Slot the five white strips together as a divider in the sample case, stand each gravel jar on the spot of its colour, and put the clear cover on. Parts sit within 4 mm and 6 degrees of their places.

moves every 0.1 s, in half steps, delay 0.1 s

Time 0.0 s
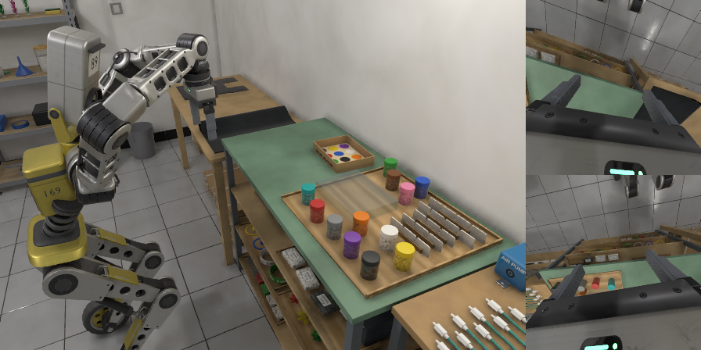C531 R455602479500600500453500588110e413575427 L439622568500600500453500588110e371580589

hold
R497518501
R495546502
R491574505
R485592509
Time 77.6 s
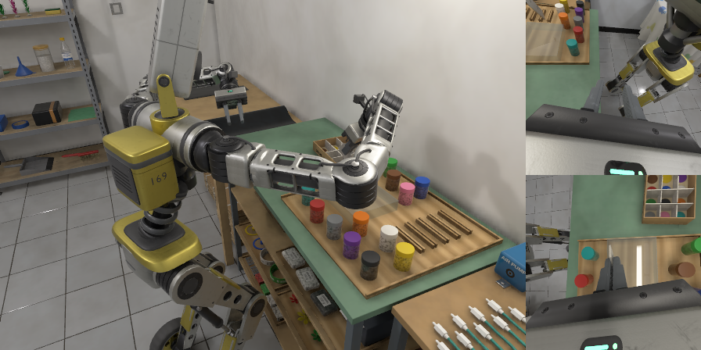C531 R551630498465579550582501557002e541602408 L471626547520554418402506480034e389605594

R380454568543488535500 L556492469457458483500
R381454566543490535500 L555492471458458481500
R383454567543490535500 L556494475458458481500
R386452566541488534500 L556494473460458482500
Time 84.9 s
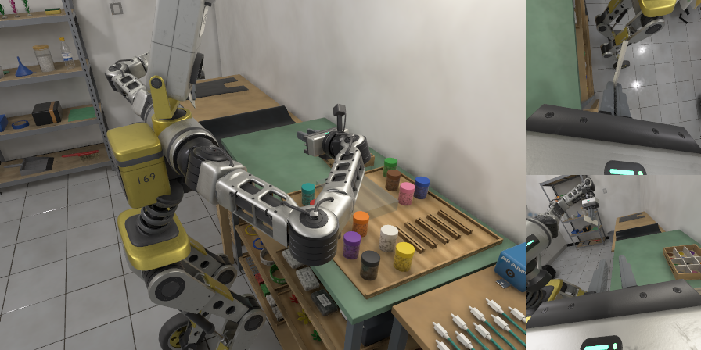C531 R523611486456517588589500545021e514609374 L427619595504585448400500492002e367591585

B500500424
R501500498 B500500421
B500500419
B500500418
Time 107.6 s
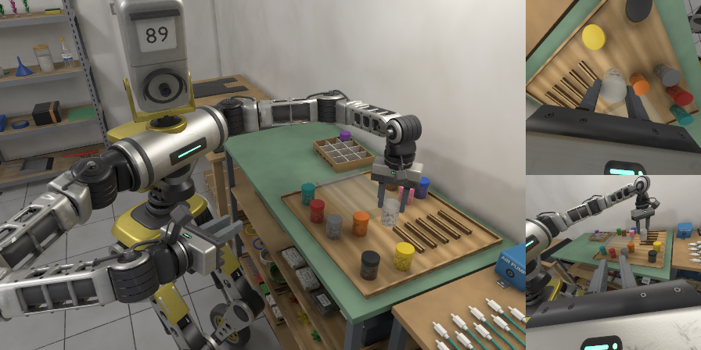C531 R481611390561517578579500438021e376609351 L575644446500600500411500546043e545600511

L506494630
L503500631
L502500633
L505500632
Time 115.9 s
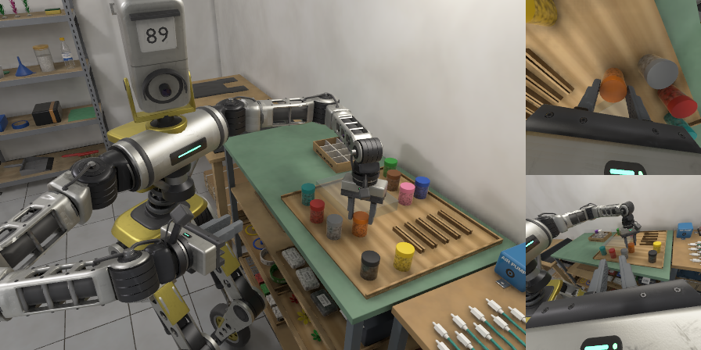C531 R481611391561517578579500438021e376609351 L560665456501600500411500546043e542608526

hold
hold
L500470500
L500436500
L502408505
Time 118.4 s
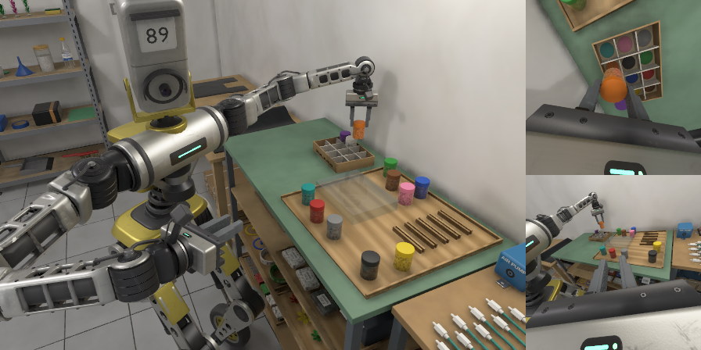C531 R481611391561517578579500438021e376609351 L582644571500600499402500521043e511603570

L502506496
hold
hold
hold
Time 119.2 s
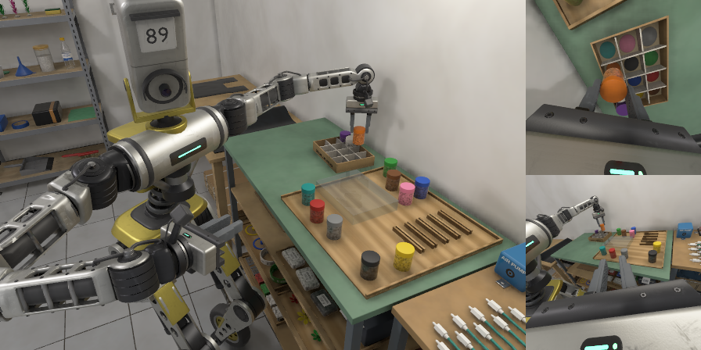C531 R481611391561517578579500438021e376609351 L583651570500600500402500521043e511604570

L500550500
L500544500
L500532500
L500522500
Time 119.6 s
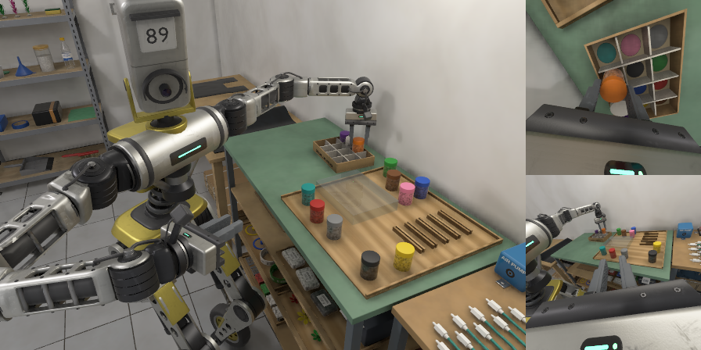C531 R481611391561517578579500438021e376609351 L583661570500600500402500521043e511604570

hold
L500502500
hold
hold
L500500500500500500510
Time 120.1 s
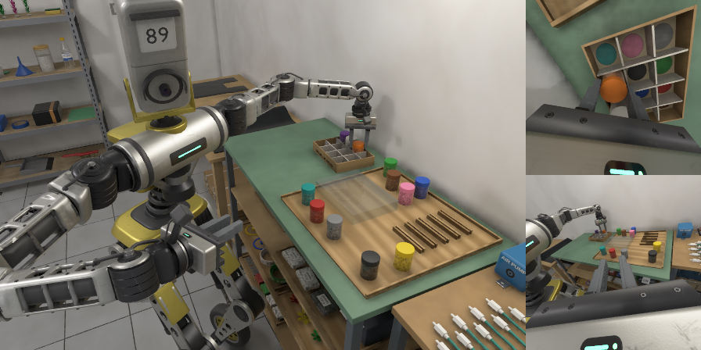C531 R481611391561517578579500438021e376609351 L583665570500600500402500521043e511604570

L500500500500500500509
hold
hold
L500484500
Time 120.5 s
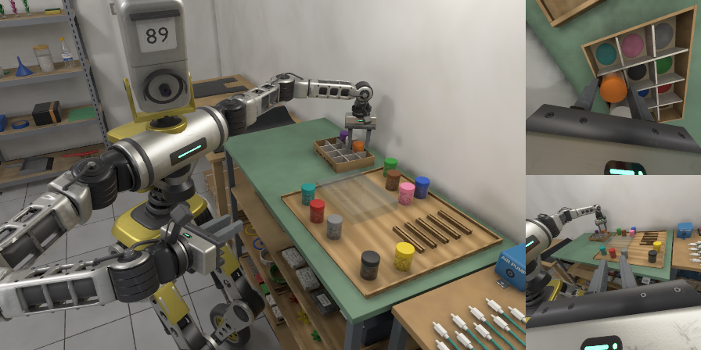C531 R481611391561517578579500438021e376609351 L583665570500600500402500521052e511604570

L500456500
L487442481503488499509
Re502500501 L461446447504468500500e470504517
L439462421505452503500e464506521
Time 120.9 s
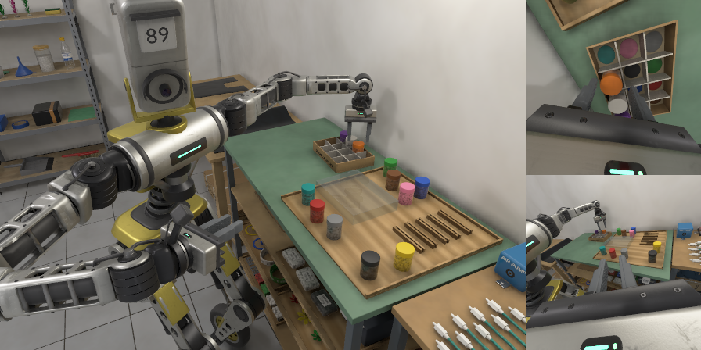C531 R481611391561517578579500438021e376609351 L581656567500600501401500515061e509603571

L428480407505442503500e467504518
L423490400505436503500e474502512
L420492397505436503500e486502507
L419494394505436503500
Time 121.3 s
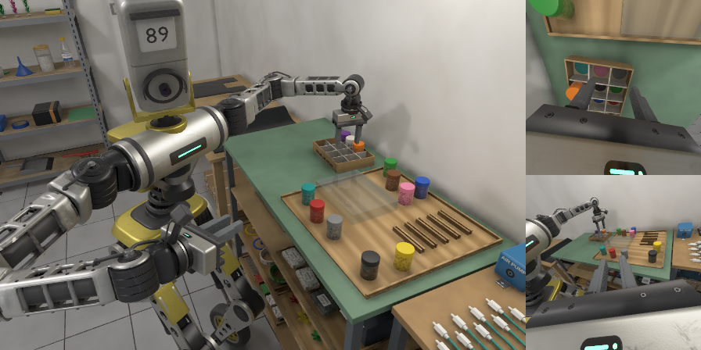C531 R481611391561517578579500439021e376609351 L567652549499600505403500477061e502604575

L419494394505436504500
L419494394504436506500
L419494394503436508500
L419494394503436508500
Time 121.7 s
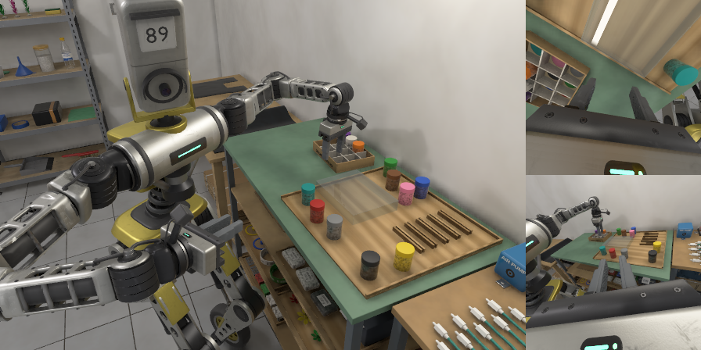C531 R481611391561517578579500439021e376609351 L550650527494600508424501435061e504604574

L419494394503434508500
L423500400503438508500
L431510411501448507500
L451522435499462506500
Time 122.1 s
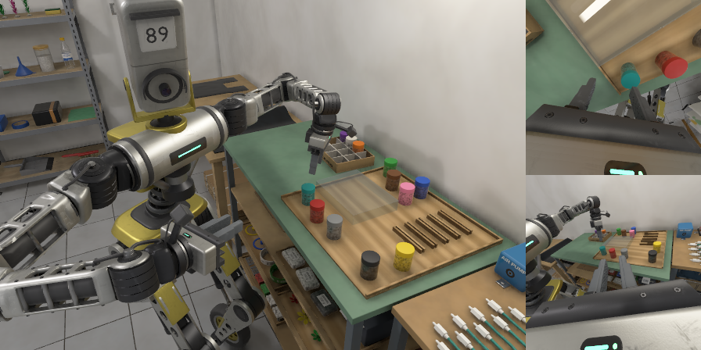C531 R481611391561517578579500438021e376609351 L532649502486599506467501406061e515603568

L477530469500482504500
L495526491
hold
hold
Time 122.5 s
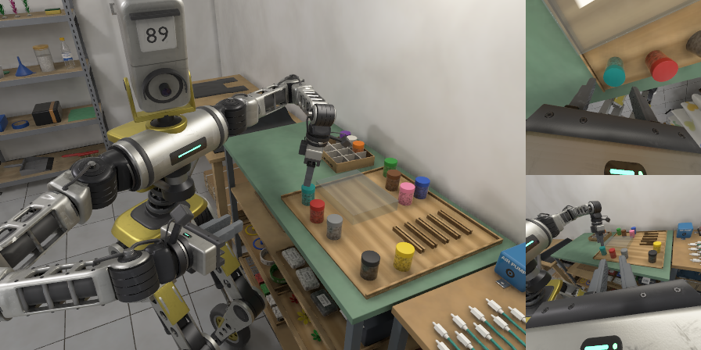C531 R481611391561517578579500438021e376609351 L527654496483598504479501402061e519603564

L500500500
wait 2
L500524500
L500546500
L500550500
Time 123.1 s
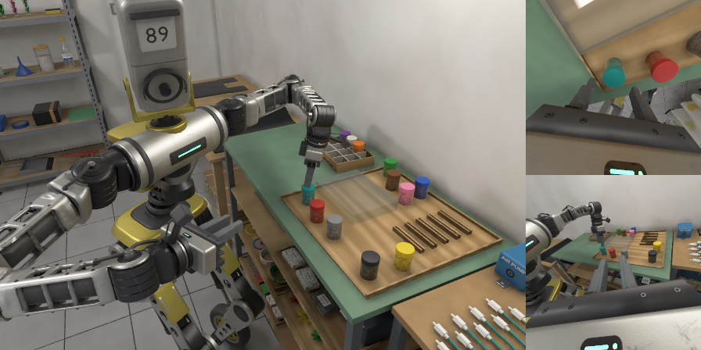C531 R481611391561517578579500438021e376609351 L527656496483599504478500402061e519603564

L501538498
L500522500
hold
hold
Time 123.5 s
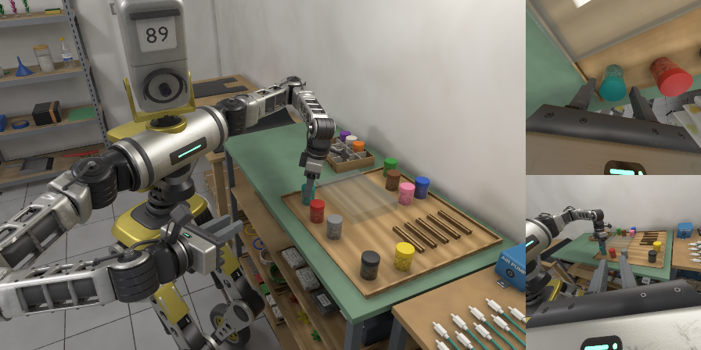C531 R481611391561517578579500438021e376609351 L527665496483598504478500402061e520604564

L498498499500498500477
hold
L500500500
hold
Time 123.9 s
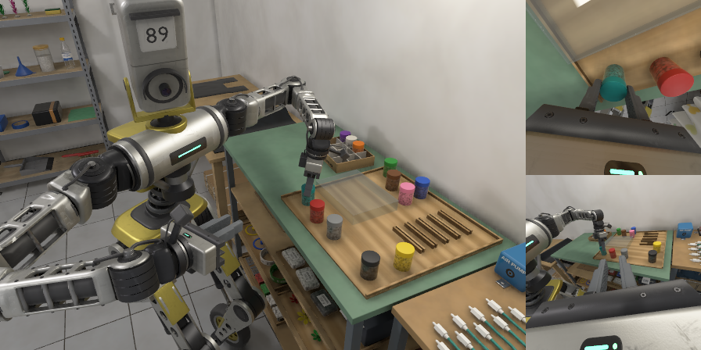C531 R481611391561517578579500438021e376609351 L527665496483598504479500402043e520604564

hold
L500500500500500500495
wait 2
L500470500
L502436501
L505410504500502500500
L512404512500504500500
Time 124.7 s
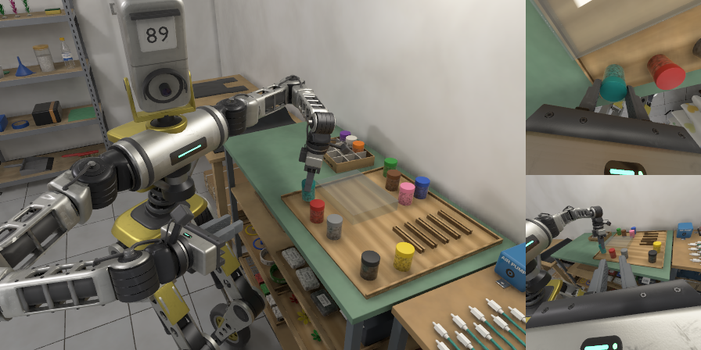C531 R481611391561517578579500438021e376609351 L527658496483598504479500402043e519604564

L542426543500510500500
L571456575500518500500
Re499500502 L588480591500522500500e469508523
L594496596500524500500
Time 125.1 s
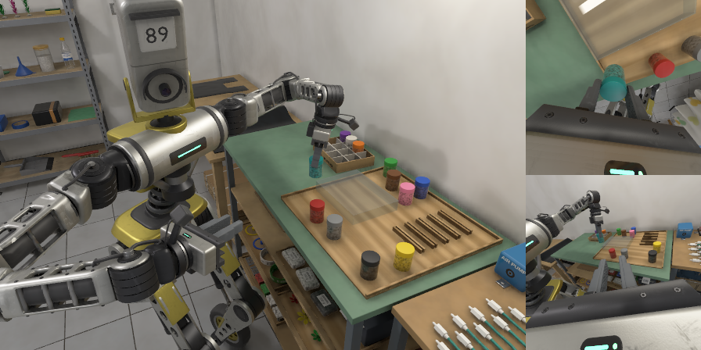C531 R481611391561517578579500439021e376609351 L536642505483599504472500404043e516602567

L595502599503524499500
L594502601503524499500
L595500599501526498500
L597502600501526498500
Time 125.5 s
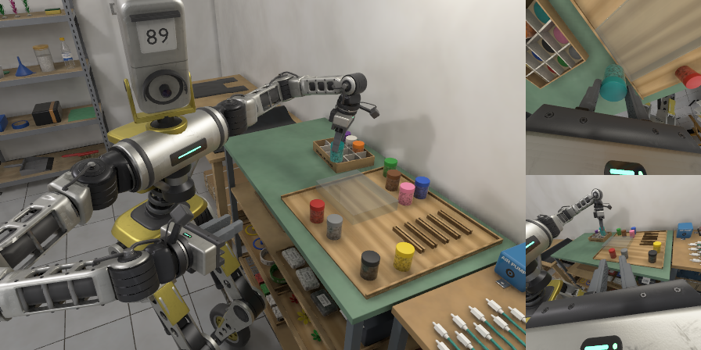C531 R481611391561517578579500438021e376609351 L556641526484598507455499411043e512603569

L597502600503524499500
L593502598503524499500
L588506591503522497500
L576512579503520497500e538496465
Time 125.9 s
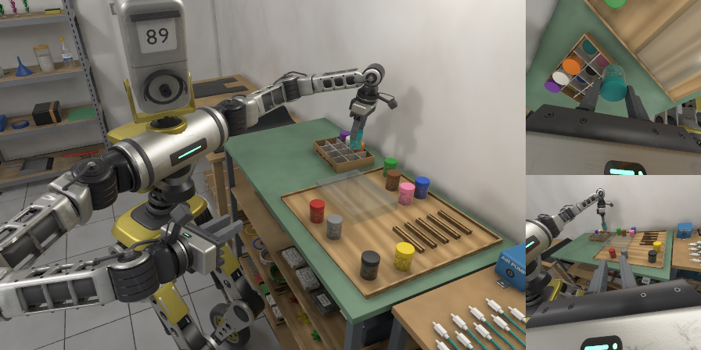C531 R481611391561517578579500438021e376609351 L576641548485598509440499420043e518603565

L546524548e523496478
L518530517
L503520503503502499500
L500506500
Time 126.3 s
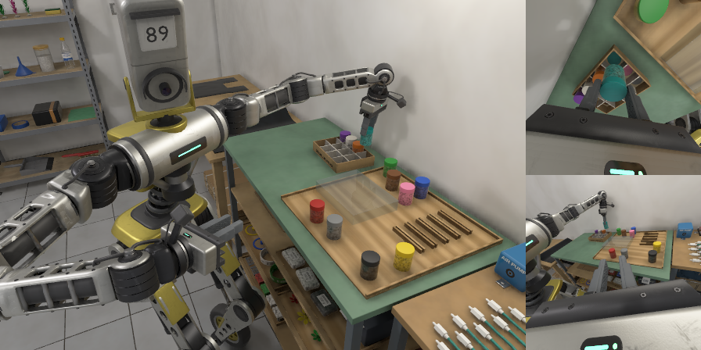C531 R481611391561517578579500438021e375609351 L586645558487598512433500426043e523603561

hold
hold
hold
L502522501
L501544503
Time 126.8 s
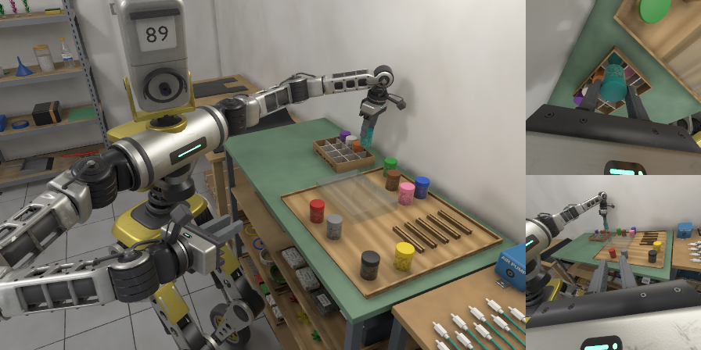C531 R481611391561517578579500438021e376609351 L586646558487598512433500426043e523603561

L501554503498500499500
L500552500
L500548500
L500544500
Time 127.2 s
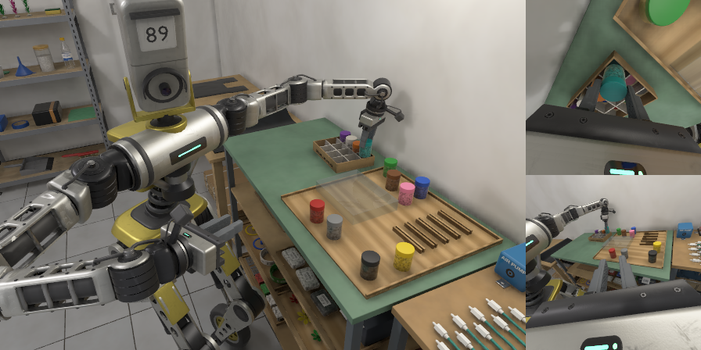C531 R481611391561517578579500438021e376609351 L586657559487598512433500426043e522604562

L500534500
L500524500
hold
L500502500
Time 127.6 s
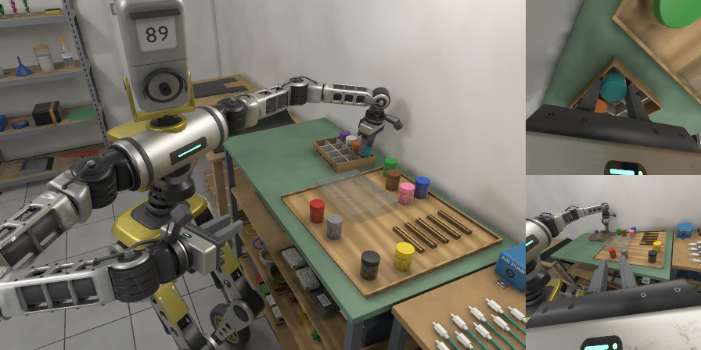C531 R481611391561517578579500438021e376609351 L586665559487599511433500426043e522605562

hold
hold
L500502500500500500510
L500502500500500500509
hold
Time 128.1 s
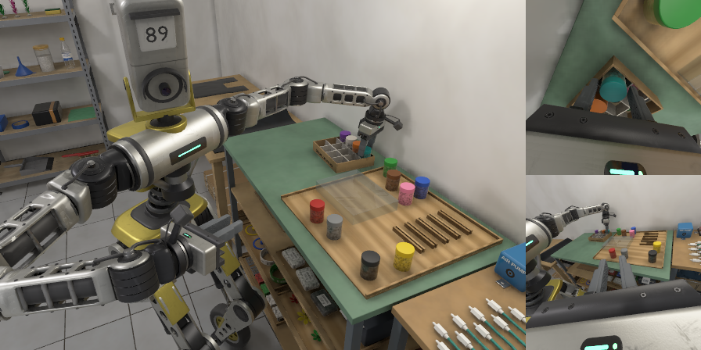C531 R481611391561517578579500438021e376609351 L586665559487599511433500426053e522605561

hold
L500484500
L500456500
L497440477500498500509
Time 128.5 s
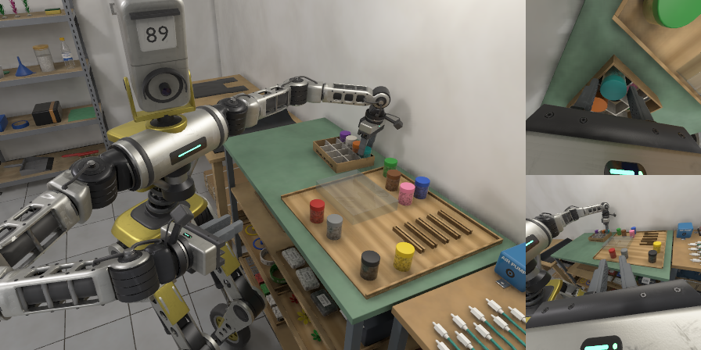C531 R481611391561517578579500438021e376609351 L586663559487599512433500426052e522605562

L496444437499496497500
L495462401496496494500
L494480380494494493500
L491492371494492493500
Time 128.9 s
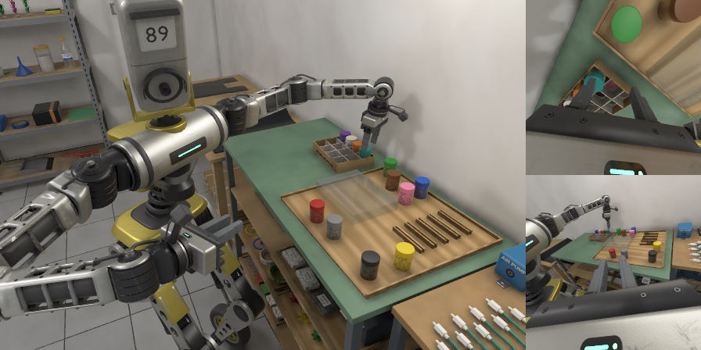C531 R481611391561517578579500438021e376609351 L586652543490599510435501424061e522604561

L493496367494492493500
L493496367493494492500
L492496369493494492500
L492496369494492493500e538500451
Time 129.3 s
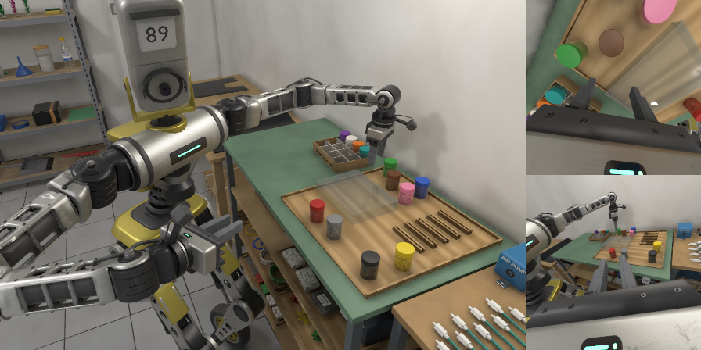C531 R481611391561517578579500438021e376609351 L584651514496600505439501421061e528605555

L492496369494492493500
L492494369493492492500
L492496369493492492500
L492496369494494493500
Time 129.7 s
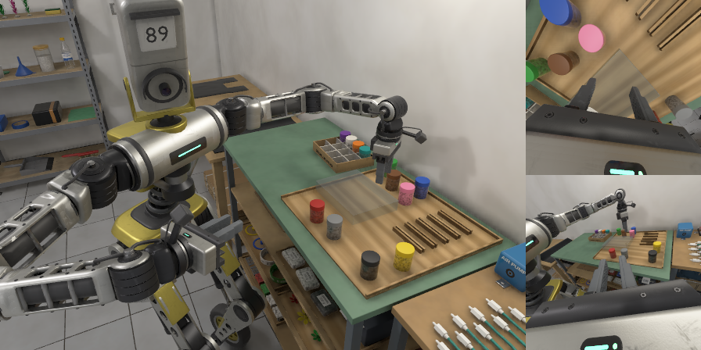C531 R481611391561517578579500438021e376609351 L583650489501600501443501418061e536606543

L494494370494494493500
L492494369493492492500
L492494369493492490500
L492494369493494490500
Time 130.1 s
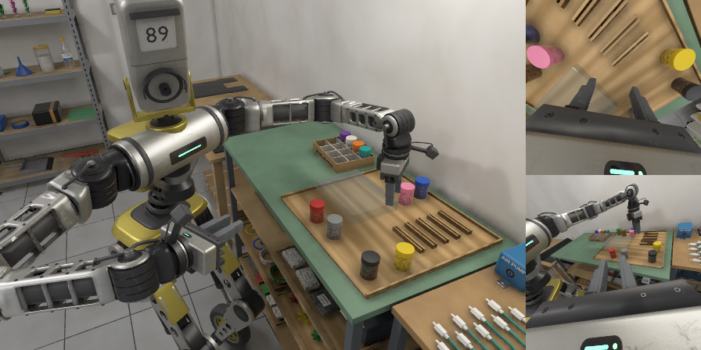C531 R481611391561517578579500438021e376609351 L581649456507600496449501414061e543607524

L494496370493494490500
L494502378494494493500
L494512394494494493500
L496522428
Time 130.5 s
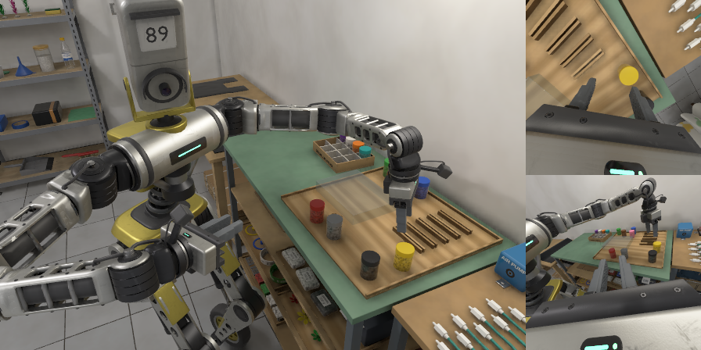C531 R481611391561517578579500438021e376609351 L580649429513599493453500412061e544606500

L499530469499498497500
L501526494
hold
hold
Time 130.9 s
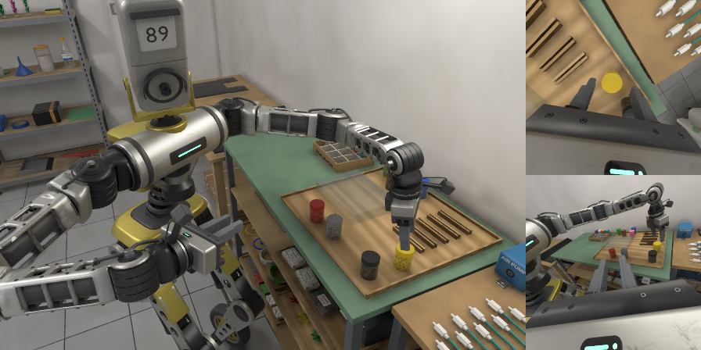C531 R481611391561517578579500438021e376609351 L580654422515599492454500411061e543608492

L501500503
hold
hold
hold
L499524502
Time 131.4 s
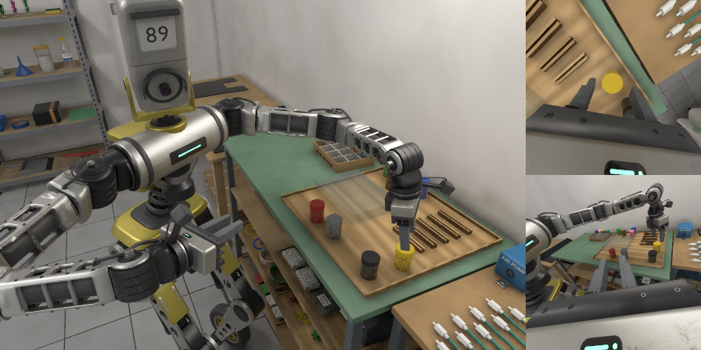C531 R481611391561517578579500438021e376609351 L580654422515599492454500411061e543608492

L501546503
L501550503
L499538502
L500522500
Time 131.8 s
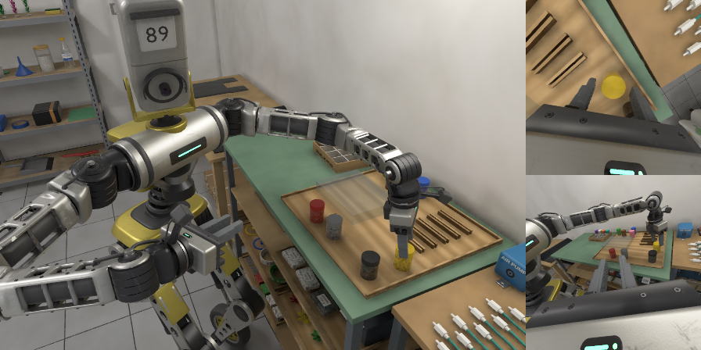C531 R481611391561517578579500438021e376609351 L580662422515599493454500411061e543612493

hold
hold
L498498499498500499477
hold
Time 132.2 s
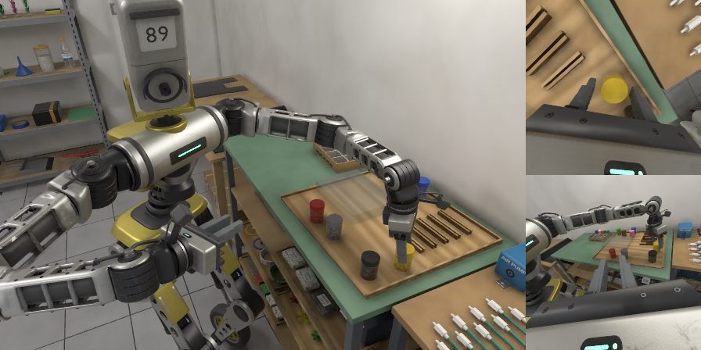C531 R481611391561517578579500438021e376609351 L580665422515599492454500411061e543613493

hold
hold
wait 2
L502470501
L502438501
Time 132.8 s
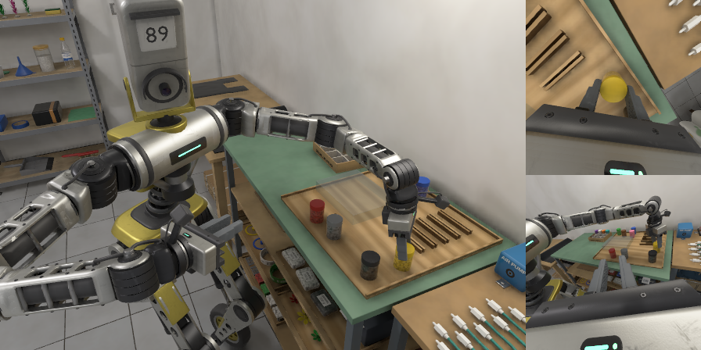C531 R481611391561517578579500438021e376609351 L580664422516598492454500411043e543613493

L500412504
L497406516
L495424555
L491452597
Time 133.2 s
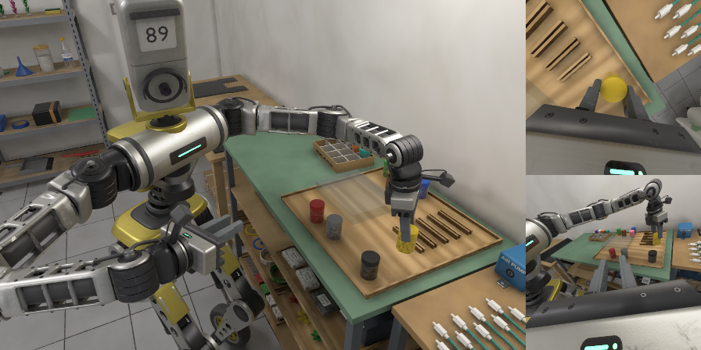C531 R481611391561517578579500438021e376609351 L580648424516598492454500411043e544606494

L489480625
L487494633
L487502633
L487502633
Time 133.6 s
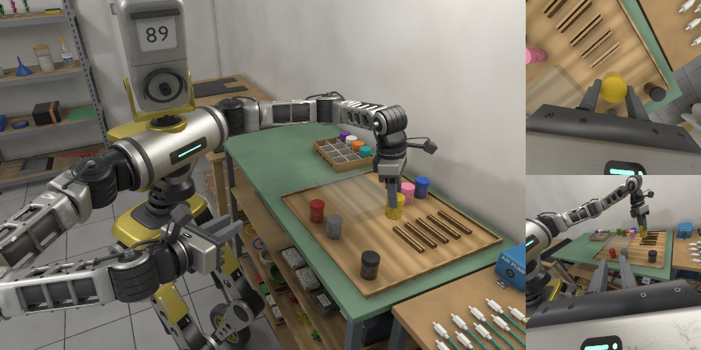C531 R481611391561517578579500439021e376609351 L578641445516598491454500411043e544605519

L487502633
L487502633
L487502633
L488500631
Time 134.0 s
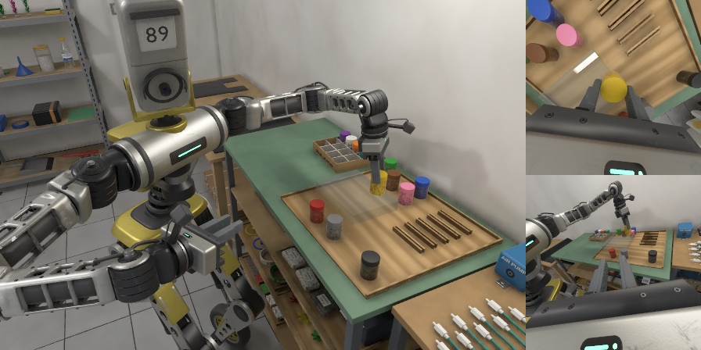C531 R481611391561517578579500439021e376609351 L574641477516598491454500411043e535605545

L486500630
L486500630
L488500631
L488498631e418490559
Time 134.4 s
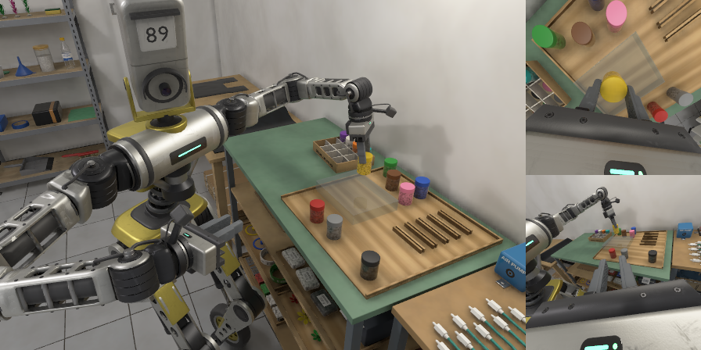C531 R481611391561517578579500439021e376609351 L571642506516598491454500411043e518602565

L488500631e418496548
L489500629e422498539
L488500631
L488498631
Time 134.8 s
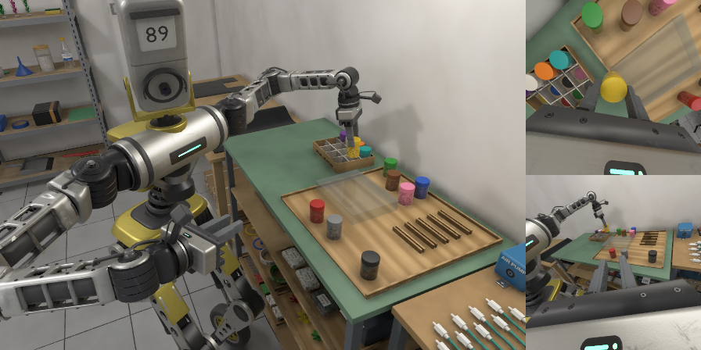C531 R481611391561517578579500439021e376609351 L569642531516598491454499411043e499600576

L488498631
L489500629e455502512
L489500629e465506508
L488500627e480500504
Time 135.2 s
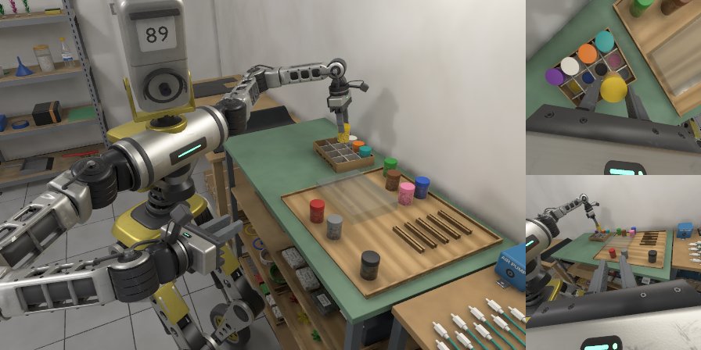C531 R481611391561517578579500439021e376609351 L565641563516598491454499411043e487600580

L489504618e490502502
L491510600
L496520557
L498526519
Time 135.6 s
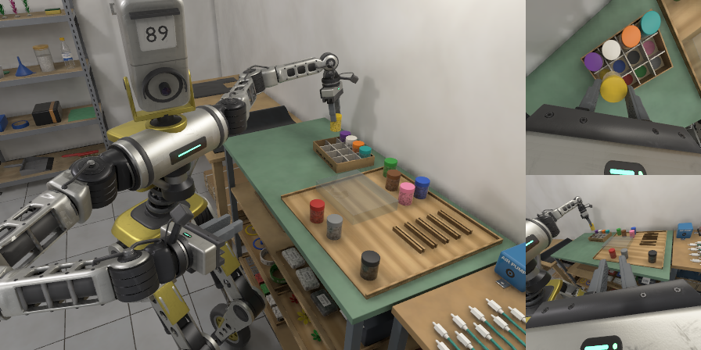C531 R481611391561517578579500438021e375608351 L563643589516598491454499411043e484600581

L502516501
hold
L501500498
hold
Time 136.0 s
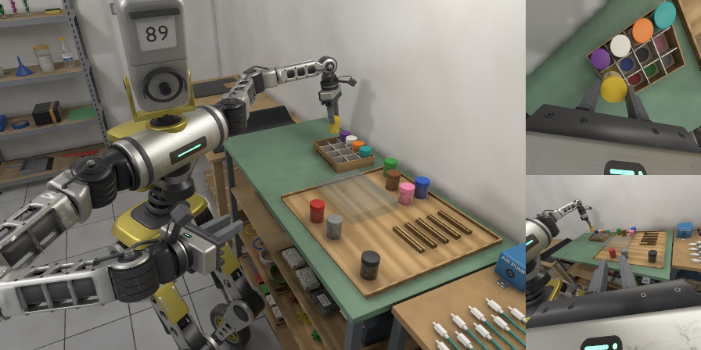C531 R481611391561517578579500438021e375608351 L563646591515598492454500411043e484601581

hold
hold
L501520498
L501542498
L501554498
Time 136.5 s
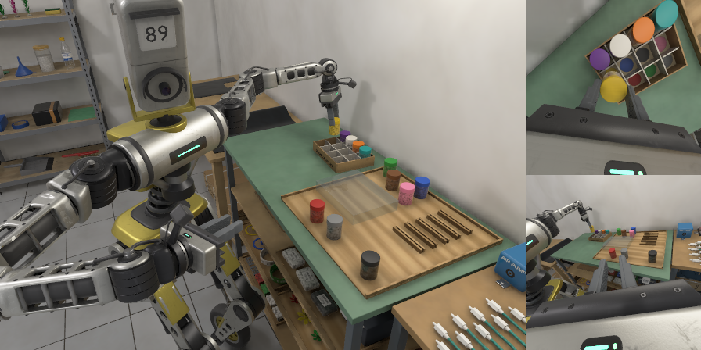C531 R481611391561517578579500438021e375608351 L563650591515598492454500411043e484601581

L501554498
L500550500e497514503
L500544500e499518497
L500534500e498512499
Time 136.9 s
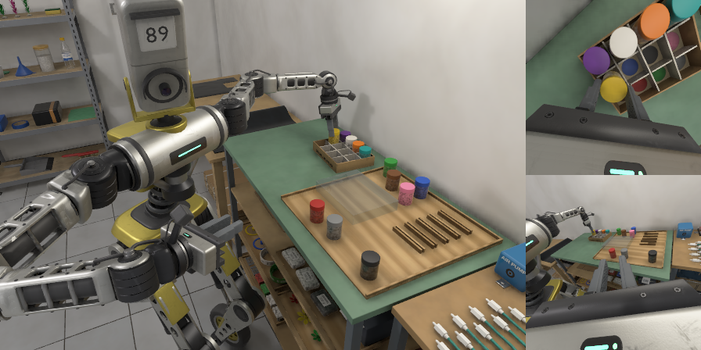C531 R481611391561517578579500438021e376609351 L563661591515598492454500411043e484603581

L500522500
L500510500
hold
hold
L500500500
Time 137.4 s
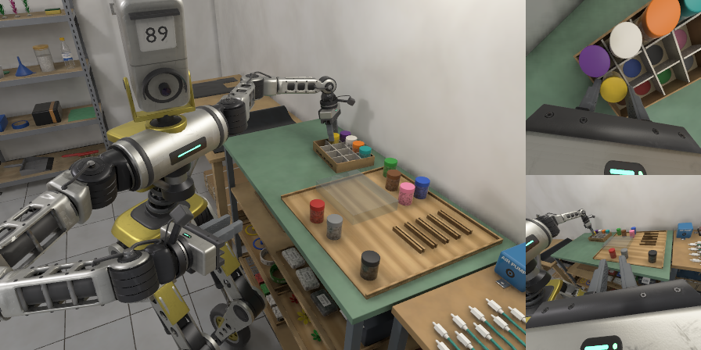C531 R481611391561517578579500438021e376609351 L563665591516598492454500411043e484605581

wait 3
L500500500500500500510
L500500500500500500509
hold
L500478500
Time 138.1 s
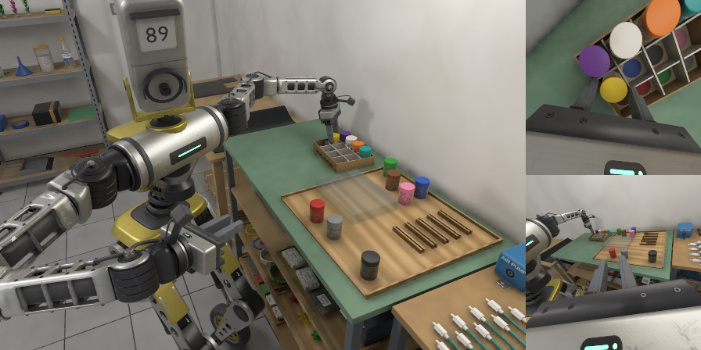C531 R481611391561517578579500438021e376609351 L563665591516598492454500411053e484605581

L501450498
L516440470501494498500
L538448436500484496500
L556466407500478496500e539496492
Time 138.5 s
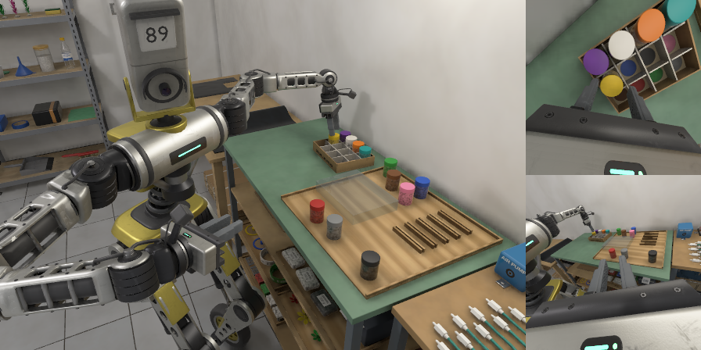C531 R480611391561517578579500438021e376609351 L564656588516598492456500410052e484603581

L565484393500474496500e552504487
L567492388499472493500
L567494388499472493500
L567494388498472495500
